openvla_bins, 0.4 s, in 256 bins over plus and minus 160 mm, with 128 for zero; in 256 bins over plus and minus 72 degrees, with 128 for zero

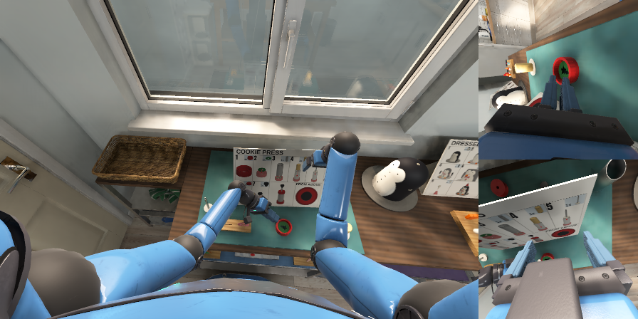R 314 35 784, 2 36 93, 100 6 -4, 94. L 155 258 860, 74 61 29, -54 27 80, 12. Base. Camera 932, 0 -58 -81

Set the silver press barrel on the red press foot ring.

154 135 126 129 128 129 217 131 124 122 116 115 114 141 128 128 128
